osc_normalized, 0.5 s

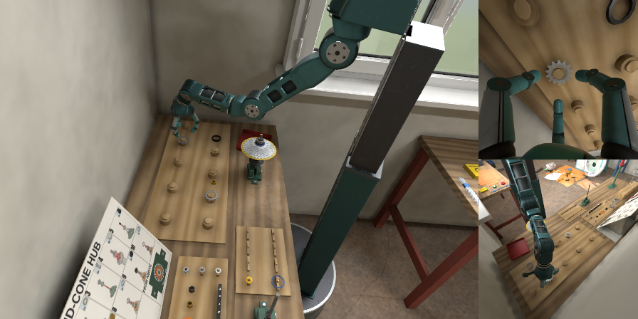R 619 11 89, 0 0 -100, -86 51 0, 65, tips 0 -41 152, 35 20 153, -35 20 153. Base. Camera -16 937 914, 27 -70 -66, -89 -44 11

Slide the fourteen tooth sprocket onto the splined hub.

[-0.009, 0.000, -0.210, 0.000, 0.000, 0.000, 0.11, 0.000, 0.000, 0.000, 0.000, 0.000, 0.000, 0.000, 0.000, 0.000, 0.000, 0.000, 0.000]
